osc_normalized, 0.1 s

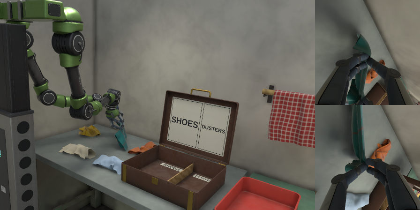R 547 -154 937, 36 -36 -86, 61 -61 51, 0, tips 0 -9 144, 12 4 145, -12 4 146. L 659 -40 936, 36 -36 -86, 61 -61 51, 0, tips 0 6 146, 12 -6 147, -12 -7 147. Base. Camera -783 -1377 1532, 80 56 -23, 58 -81 5

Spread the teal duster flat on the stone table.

[-0.023, 0.024, -0.021, -0.014, -0.015, 0.002, 1.00, 0.000, 0.000, 0.000, 0.000, 0.000, 0.000, 0.000, 0.000, 0.000, -0.025, 0.021, -0.023, -0.014, -0.016, 0.000, 1.00, 0.000, 0.000, 0.000, 0.000, 0.000, 0.000, 0.000, 0.000, 0.000, 0.000, 0.000, 0.000]
